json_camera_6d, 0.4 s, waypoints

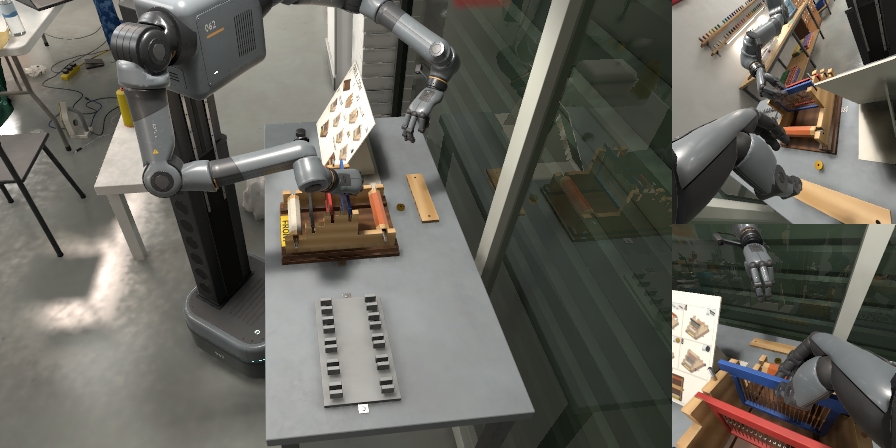R 29 -110 1422, -4 19 98, 99 -11 7, 1, tips 15 36 123, 24 54 124, 6 53 123, -14 43 56. L 244 -278 1511, 2 79 61, 65 -47 60, 52, tips 17 -12 124, 27 -81 125, 6 -81 125, -13 -40 66. Base. Camera 1105, 0 -71 -70
{"right": {"position": [0.029, -0.110, 1.422], "rotation": [-0.123, -0.975, 0.184, 0.991, -0.113, 0.066], "gripper": 0.001, "thumb": [0.015, 0.036, 0.123], "index": [0.024, 0.054, 0.124], "middle": [0.006, 0.053, 0.123], "ring": [-0.014, 0.043, 0.056]}, "left": {"position": [0.244, -0.278, 1.511], "rotation": [-0.761, -0.388, 0.519, 0.648, -0.474, 0.596], "gripper": 0.052, "thumb": [0.017, -0.012, 0.124], "index": [0.027, -0.081, 0.125], "middle": [0.006, -0.081, 0.125], "ring": [-0.013, -0.040, 0.066]}, "base": [0.000, 0.000, 0.000]}

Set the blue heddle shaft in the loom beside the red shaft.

{"right": {"position": [0.029, -0.101, 1.431], "rotation": [-0.123, -0.975, 0.184, 0.991, -0.112, 0.066], "gripper": 0.000, "thumb": [0.028, 0.086, 0.088], "index": [0.022, 0.028, 0.109], "middle": [0.006, 0.031, 0.107], "ring": [-0.013, 0.043, 0.056]}, "left": {"position": [0.244, -0.278, 1.511], "rotation": [-0.761, -0.388, 0.519, 0.648, -0.474, 0.596], "gripper": 0.052, "thumb": [0.017, -0.013, 0.124], "index": [0.027, -0.081, 0.125], "middle": [0.006, -0.081, 0.125], "ring": [-0.013, -0.040, 0.066]}, "base": [0.000, 0.000, 0.000]}
